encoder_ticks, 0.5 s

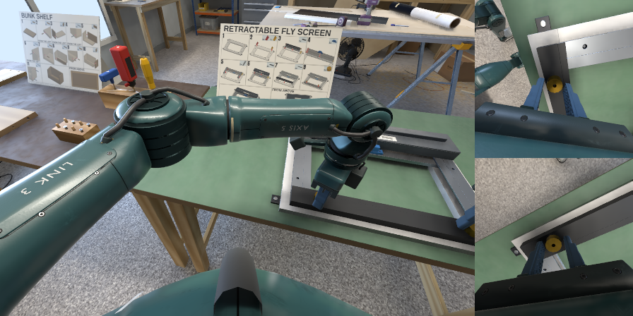R joints 67 102 -74 116 -88 81 -138, 305 -479 53, 1 1 -100, 47 88 2, 36. L joints 88 -19 -91 67 -92 88 137, 377 -191 55, 0 -1 -100, 78 -63 1, 36. Torso joints 367. Base. Head 0 45. Camera 111 0 438, 71 0 -70, 0 -100 0
2807,3207,1203,3364,1045,2969,480,36,3047,1832,1009,2809,1007,3048,3607,36,367,0,0,2048,2049,2555

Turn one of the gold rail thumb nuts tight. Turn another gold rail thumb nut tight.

2800,3206,1210,3363,1047,2970,312,36,3047,1830,1009,2805,1007,3052,3775,36,367,0,0,2048,2050,2554
